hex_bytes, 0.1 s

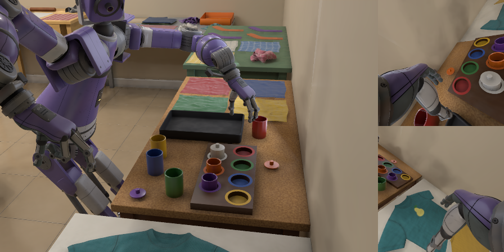R -271 422 700, 0 100 0, 99 0 -17, 96, tips 15 -12 123, 24 105 124, 6 106 125, -10 40 66. L 179 605 1321, 0 100 0, -73 0 69, 74, tips 15 -2 124, 24 -91 125, 6 -91 125, -10 -41 66. Base. Camera 1541, -1 44 90, 100 2 0

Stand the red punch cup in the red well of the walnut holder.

8008008008008008000008008008008008008008008008008008008007057F97F68008027B83AD800800800800800800800800800800800800800800800
